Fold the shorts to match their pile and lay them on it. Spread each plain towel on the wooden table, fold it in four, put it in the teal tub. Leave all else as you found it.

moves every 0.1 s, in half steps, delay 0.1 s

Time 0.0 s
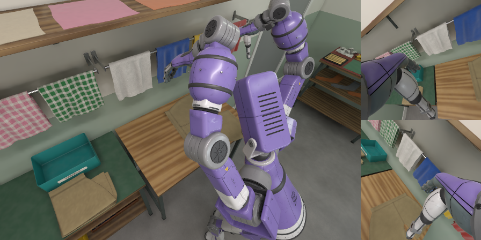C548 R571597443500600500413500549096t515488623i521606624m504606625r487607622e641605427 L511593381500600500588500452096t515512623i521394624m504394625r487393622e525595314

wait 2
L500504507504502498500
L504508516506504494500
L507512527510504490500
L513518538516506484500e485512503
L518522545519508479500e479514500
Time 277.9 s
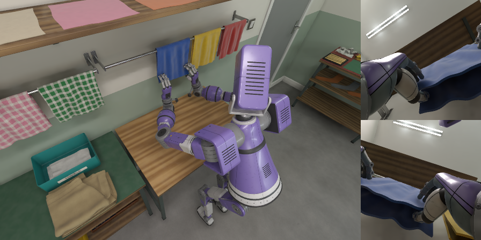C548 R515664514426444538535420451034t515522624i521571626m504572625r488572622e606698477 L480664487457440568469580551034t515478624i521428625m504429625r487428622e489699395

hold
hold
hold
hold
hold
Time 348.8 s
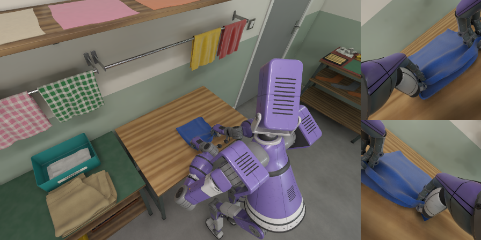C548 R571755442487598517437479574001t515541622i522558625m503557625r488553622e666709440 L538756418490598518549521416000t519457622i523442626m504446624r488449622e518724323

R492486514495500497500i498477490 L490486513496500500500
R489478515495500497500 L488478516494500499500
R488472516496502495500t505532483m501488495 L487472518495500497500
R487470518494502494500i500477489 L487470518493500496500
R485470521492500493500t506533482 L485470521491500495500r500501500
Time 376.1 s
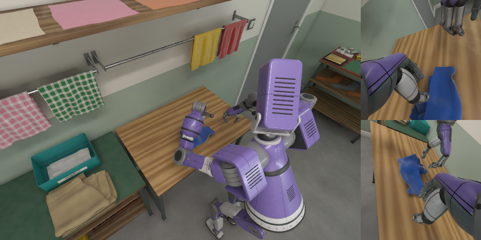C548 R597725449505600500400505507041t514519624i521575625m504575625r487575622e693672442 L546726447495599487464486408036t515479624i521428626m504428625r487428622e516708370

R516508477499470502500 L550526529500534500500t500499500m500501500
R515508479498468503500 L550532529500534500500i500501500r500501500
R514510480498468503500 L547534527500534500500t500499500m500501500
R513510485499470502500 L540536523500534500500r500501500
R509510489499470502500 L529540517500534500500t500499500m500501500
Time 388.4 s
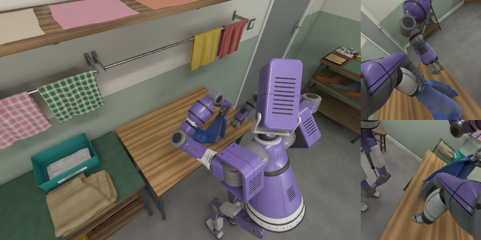C548 R611732447500600500418500442041t514519624i521575625m504575625r487575622e696670439 L576700440500600499419500441000t512456622i522445626m503444626r487452622e511687382

L488538514500496500500
L485536519500496500500
L479532520502496501500
L476530521
L474530522500496500500
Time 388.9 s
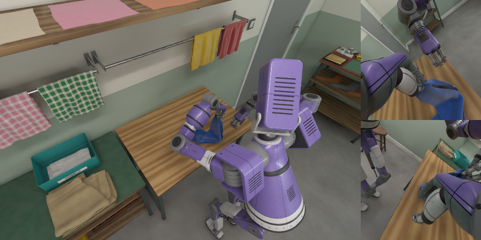C548 R611732447500600500418500442041t514519624i521575625m504575625r487575622e696670439 L571710444500600500422500438000t512456622i522445626m503444626r487452622e511692378

L473528523
L470528524500496500500
L470528524
L473528523502498501500
L474530524502496501500
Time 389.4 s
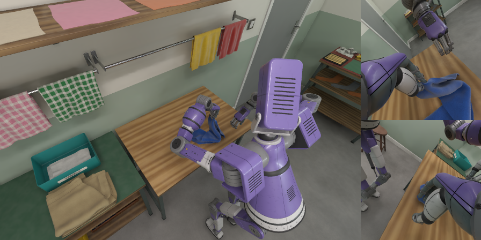C548 R611732447500600500418500442041t514519624i521575625m504575625r487575622e696670439 L564718451500600499423500436000t511456622i522445626m503444626r487452622e511694377

L473530523500496500500
L475530523500496500500
L476528521500496500500
L476528521500496500500
L475528523502496501500
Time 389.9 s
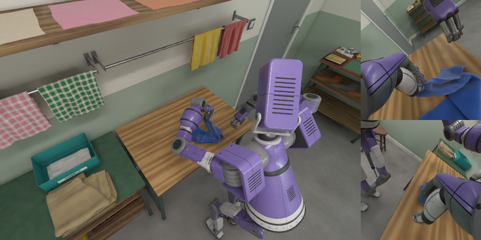C548 R611732447500600500418500442041t514519624i521575625m504575625r487575622e696670439 L557726457500600499426500433000t511456622i522445626m503443626r487452622e512696377

L475528523502496501500
L475530523500496500500
L474530522500496500500
L475528523
L478526522502496501500
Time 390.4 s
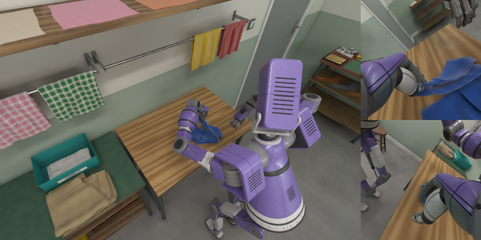C548 R611732447500600500418500442041t514519624i521575625m504575625r487575622e696670439 L550734463500600499428500430000t511456622i522446626m503443626r487452622e514697378

L480522518
L483518513
L488512509500498500500
L494508506
hold
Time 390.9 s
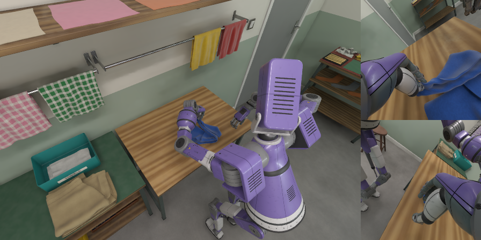C548 R611732447500600500418500442041t514519624i521575625m504575625r487575622e696670439 L545739467500600499430500429000t511456622i522446626m503443626r487452622e516697380

hold
hold
L504494498
L508486493500502500500
L513478489
L517472487500504500500
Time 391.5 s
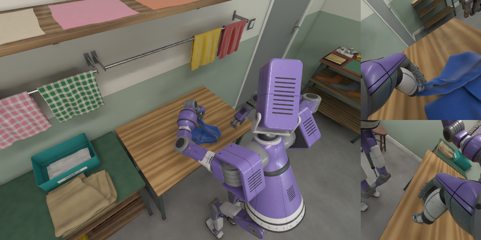C548 R611732447500600500418500442041t514519624i521575625m504575625r487575622e696670439 L546737466500600500429500429000t511456622i522446626m503443626r487452622e516697380

L521466484500504500500
L523462484500504500500
L523462484500506500500
L523462484
L524462482500504500500
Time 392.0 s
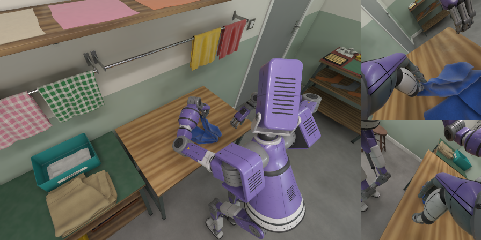C548 R611732447500600500418500442041t514519624i521575625m504575625r487575622e696670439 L552728462500600500426500432000t511456622i522445626m503443626r487452622e514696379

L523464484500506500500e490486501
L525464485
L526464483498504499500
L526464483498506499500
L528464484
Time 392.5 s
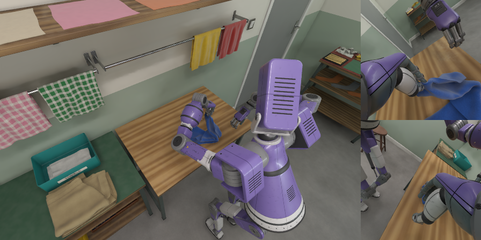C548 R611732447500600500418500442041t514519624i521575625m504575625r487575622e696670439 L559718457500600500424500436000t511456622i522445626m503444626r487452622e512693380

L528464484500504500500
L527466486500504500500
L529466487500504500500
L530464485500504500500
L530464485499504497500
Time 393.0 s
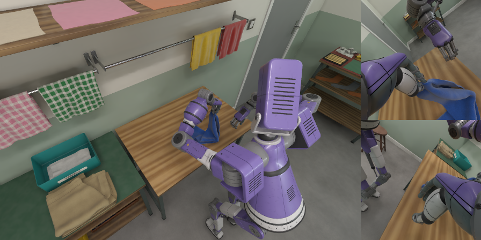C548 R611732447500600500418500442041t514519624i521575625m504575625r487575622e696670439 L567708453499600500421500439000t512456622i522445626m503444626r487452622e513689382

L529466487498506499500
L528468488
L525472489500504500500
L518480489
L512484491
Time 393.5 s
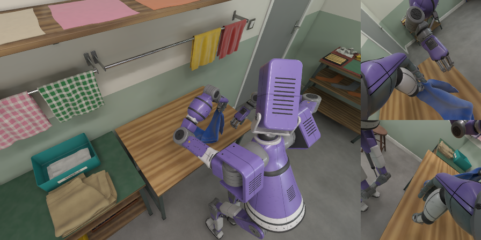C548 R611732447500600500418500442041t514519624i521575625m504575625r487575622e696670439 L574699450500600500419500442000t512456622i522445626m503444626r487452622e514686385

L506492497
hold
L500500500
hold
hold
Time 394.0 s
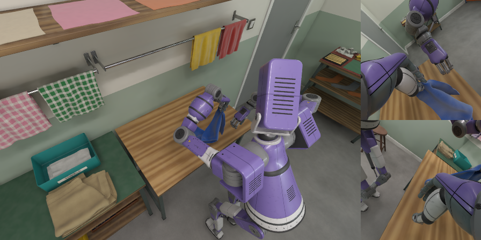C548 R611732447500600500418500442041t514519624i521575625m504575625r487575622e696670439 L575698449500600500419500442000t512456622i522445626m503444626r487452622e515685386

hold
hold
hold
hold
hold
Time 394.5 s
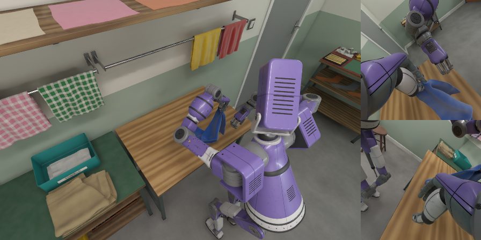C548 R611732447500600500418500442041t514519624i521575625m504575625r487575622e696670439 L575698449500600500419500442000t512456622i522445626m503444626r487452622e515685386

hold
hold
hold
hold
hold
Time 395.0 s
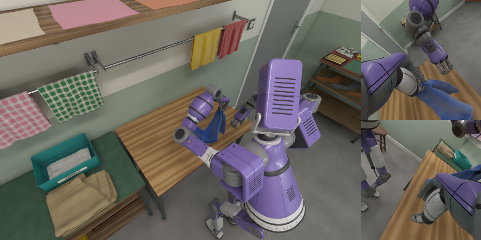C548 R611732447500600500418500442041t514519624i521575625m504575625r487575622e696670439 L575698449500600500419500442000t512456622i522445626m503444626r487452622e515685386

hold
hold
hold
hold
hold
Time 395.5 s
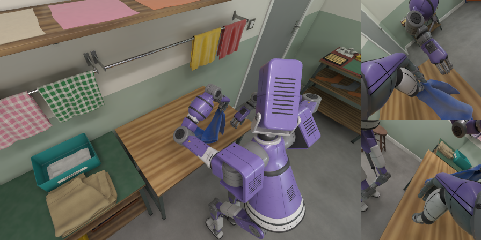C548 R611732447500600500418500442041t514519624i521575625m504575625r487575622e696670439 L575698449500600500419500442000t512456622i522445626m503444626r487452622e515685386

hold
hold
R497500498505498503500 L497500505
R492500498508498507500i500499500m500499500 L494500510
R487500499511500509500 L489498515
R483500497516500512500t501501500i500501500r500499500 L485498521
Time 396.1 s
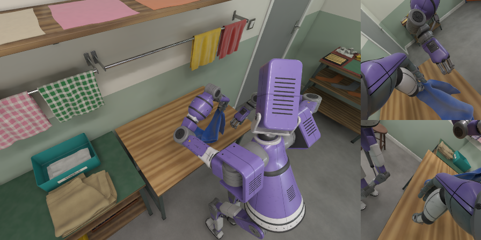C548 R610732446498600503419500442041t514519624i521575625m504575625r487575622e697669439 L575698450500600500419500442000t512456622i522445626m503444626r487452622e515685386

R480500498520500514500i500499500m500499500 L480498526
R480500498521500515500i500500501r500498500 L480498526502502501500
R477502496521500515500t500505500i500497500m500498500r500499500 L481498528
R477502496520500516500t500501500i500498500r500499500 L481498528
R476500498522500517500r500499500 L483500525
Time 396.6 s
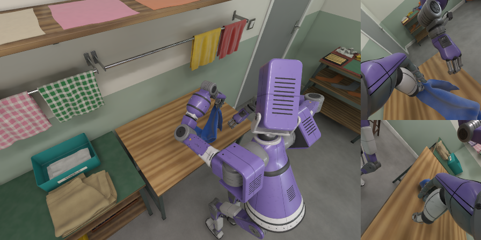C548 R604732446486597521419500442038t515521624i521574626m504573625r487574622e698668437 L570697457500600500418500443000t512456622i522445626m503444626r487452622e516682388

R476502498523500516500t500499500 L484500520
R474502497521500515500 L485498519
R470500496520500516500 L487498518
R469500498520500516500 L490500517
R469500498521500515500 L491500516
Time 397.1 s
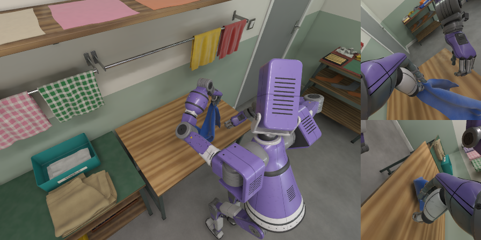C548 R596732447472587540419500442036t515521624i521572626m504572625r487573622e699669437 L566697463500600500418500443000t512456622i522445626m503444626r487452622e518680390

R469498498523500516500 L489500515
R466498499523498516500 L489500515
R466498499521498515500 L490500513
R466498499522500517500 L490500513
R468498500520500516500 L491500511
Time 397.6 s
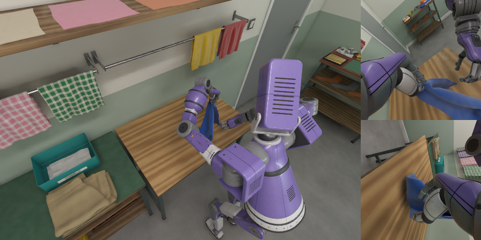C548 R586731447460572556419500441036t515521624i521572626m504572625r487573622e696676438 L563697467500600500418500443000t512456622i522445626m503444626r487452622e519678392

R472498500518500513500 L494500510
R478498501516500509500 L495500509
R486500501510500506500 L496500507
R493500500505500503500
hold
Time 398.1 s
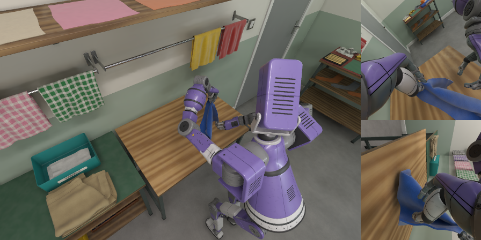C548 R579730447453558566419500442036t515521624i521572626m504572625r487573622e694686436 L561697469500600500418500443000t512456622i522445626m503444626r487452622e520677393

hold
hold
hold
hold
hold
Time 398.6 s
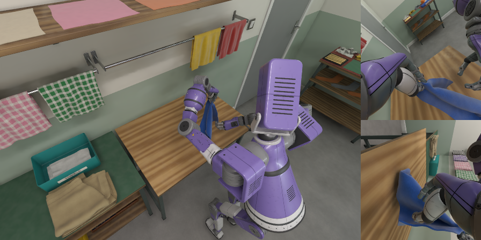C548 R579730447452558566419500441036t515521624i521572626m504572625r487573622e693686436 L561697469500600500418500443000t512456622i522445626m503444626r487452622e520677393

hold
hold
hold
R502500504
R508498509
R514498515
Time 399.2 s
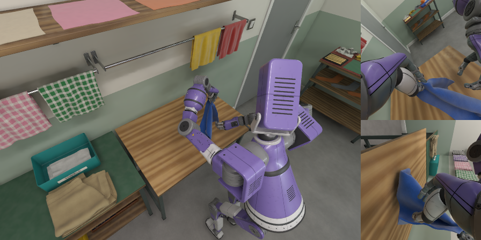C548 R580730448452558566419500442036t515521624i521572626m504572625r487573622e694686436 L561697469500600500418500443000t512456622i522445626m503444626r487452622e520677393

R518498520501502503500
R521498524
R518498524
R510498519
R502500517
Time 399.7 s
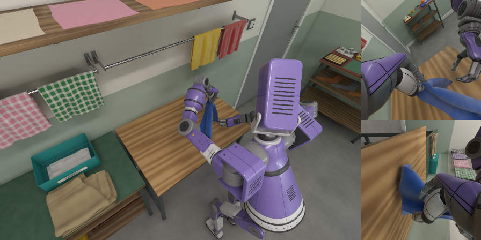C548 R584729454452557567418500442036t515521624i521572626m504572625r487573622e697679435 L561697469500600500418500443000t512456622i522445626m503444626r487452622e520677393

R493506517
R487512518
R486516520
R484518523
R483520525
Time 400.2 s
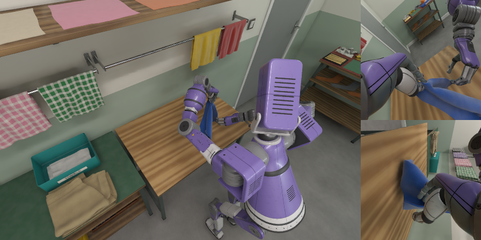C548 R582732459452557567418500442036t515521624i521572626m504572625r487573622e695681437 L561697469500600500418500443000t512456622i522445626m503444626r487452622e520677393

R483522525
R486520524
R488518521
R490512513
R492508509
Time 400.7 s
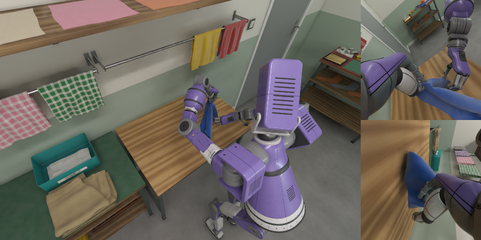C548 R578737465452557567418499442036t515521624i521572626m504572625r487573622e690686439 L561697469500600500418500443000t512456622i522445626m503444626r487452622e520677393

hold
hold
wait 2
Rt500501500i500499500m500499500r500499500
Rt500504500i500498500r500494500
Rt501513498i500492499m500496499r500494500
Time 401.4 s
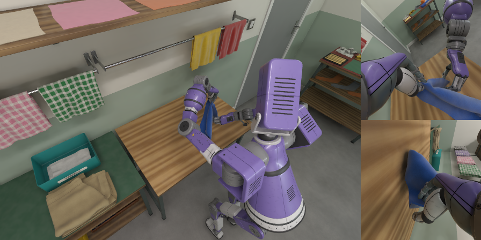C548 R577738466452557567418500442035t515522624i521572626m504572625r487572622e689687440 L561697469500600500418500443000t512456622i522445626m503444626r487452622e520677393

Rt500504500i500495500m500495500r500497500
R498500499t500508498i500495499m500496499r500496500
Rt499498500i500499500m500499500r500498500
R498500499498500499500t499501500i500496500m500496500r500496500
Rr500497500
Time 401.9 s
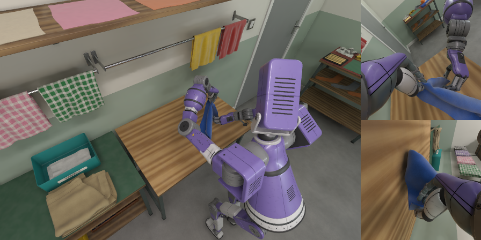C548 R577738466452557567418500442021t515530623i521565625m504567625r487565622e689687440 L561697469500600500418500443000t512456622i522445626m503444626r487452622e520677393

Rt500501501i500496500m500496500r500495500
Rt500502501i500497500m500496500
Rt500503500i500496500m500496500r500495500
R498500499t500504500i500496500m500496500
Rt500505500i500496500m500496500r500495500
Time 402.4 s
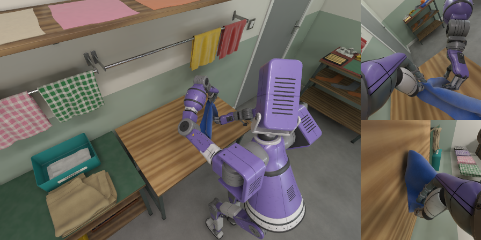C548 R577738466453558567418500442012t515532624i521559625m504560625r487558622e689687440 L561697469500600500418500443000t512456622i522445626m503444626r487452622e520677393

Ri500496500m500496500r500495500
Rt500504500i500495500m500495500r500495500
Rt500505500i500495500m500495500r500494500
Rt500505500i500495500m500495500r500494500
Rt500507499i500494499m500495500
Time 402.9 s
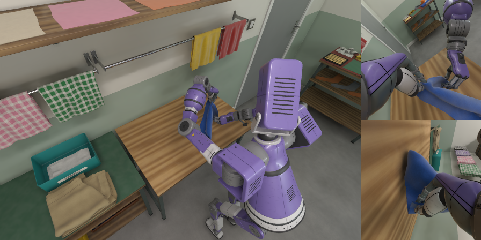C548 R577738465453558567418500442002t515536625i521554626m504554625r487551622e689687440 L561697469500600500418500443000t512456622i522445626m503444626r487452622e520677393

Rt500509499i500493498m500494500
Rt501510497m500498499
R500500500501500498500t502526490i498485494m501493496
Rt505539481i497477489m501489493
Rt506545476i497473487m501487493
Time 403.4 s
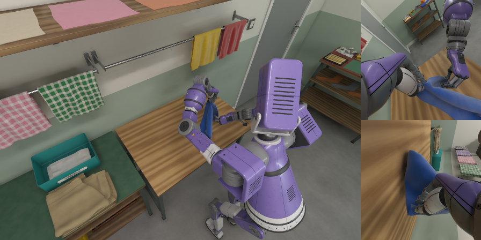C548 R577738465453558567418500442000t514537626i521552626m504551626r487547622e689687440 L561697469500600500418500443000t512456622i522445626m503444626r487452622e520677393

hold
Rt506544476
hold
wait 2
R500494496498500499500 L496496502
R502486489495500497500 L494494503501500498500
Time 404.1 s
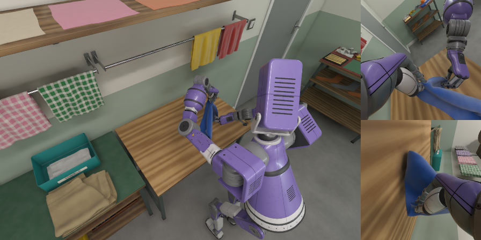C548 R577738465453558567418500442000t515537626i521551626m507551626r487547622e689687440 L561697469500600500418500443000t512456622i522445626m503444626r487452622e520677393

R504476481494500494500 L492490507
R504470477493500492500 L489488507501500498500
R503464474492500491500 L488486509502500497500
R505462471490500490500 L487486511
R505462471490502490500 L487486511501500498500
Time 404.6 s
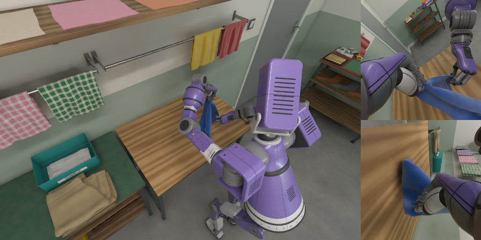C548 R578731460457564563418502442000t515537626i521551626m507551626r487547622e689682442 L559695471502600501418502442000t512456622i522445626m503444626r487452622e520675393

R505460471491502492500 L488486509501500498500
R504460472491500492500 L488484509502500497500
R503458474490500490500 L489484507
R501458478490500490500 L488484505501500498500
R499458478490500490500 L490484501501500498500
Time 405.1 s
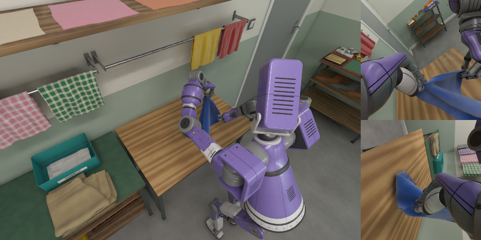C548 R579721452463573557418504443000t515537626i521551626m507551626r487547622e689677444 L555691474504600502418505443000t512456622i522445626m503444626r487452622e521672395

R498458480492500491500 L493484500502498497500
R497456482492500491500e478488517 L494482499
R496456484492502491500e475486520 L492482498501500498500
R495456485493502492500 L492484498502502497500
R495454485493500492500 L494484499502500497500
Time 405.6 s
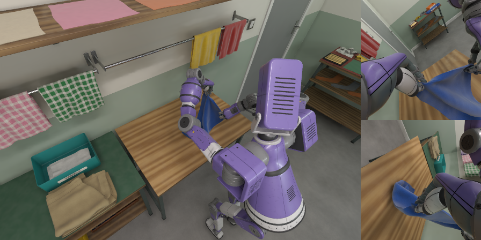C548 R579709447471581551418507443000t515537626i521551626m507551626r487547622e684674448 L553686474506600504419507442000t512456622i522445626m503444626r487452622e520669394

R495454485493500492500 L495480497
R494454487493502492500 L495480497503500499500
R495452485492502491500 L495480497504500498500
R494452487492502491500 L493482496502500497500
R494454487493500492500 L493482496
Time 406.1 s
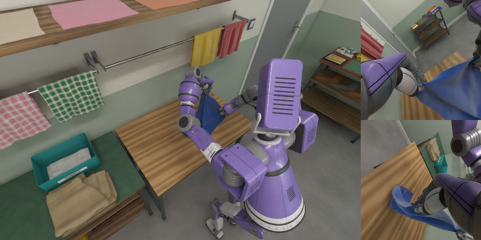C548 R578696442478586546419510443000t515537626i521551626m507551626r487547622e675672454 L552681473508599506419510442000t512456622i522445626m503444626r487452622e519668394

R494452487493500492500 L492482498501500498500
R494452487493502492500 L495482497502500497500
R494456487493502492500 L495482497502500497500
R494462490493502492500 L495484497
R498470492 L496488500501500498500
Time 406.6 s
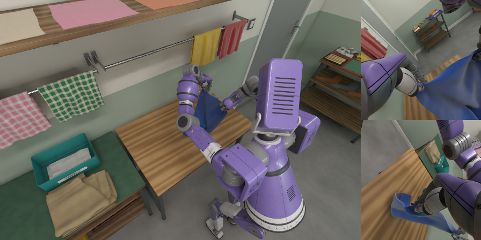C548 R577684438486590540419513443000t515537626i521550626m507551626r487547622e664666459 L550676472511599507419513442000t512456622i522445626m503444626r487452622e518666393

R499480495498500496500 L497492501
R499490497
R498496499
hold
hold
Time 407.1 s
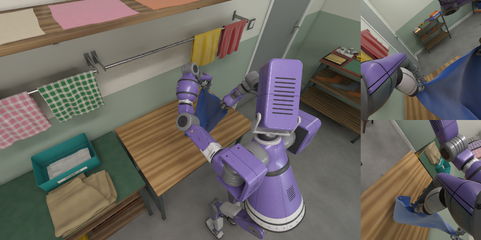C548 R576679437489592538419514443000t515537626i521550626m507551626r487547622e660664460 L549674472512599508419514443000t512456622i522445626m503444626r487452622e518665393

hold
hold
hold
hold
hold
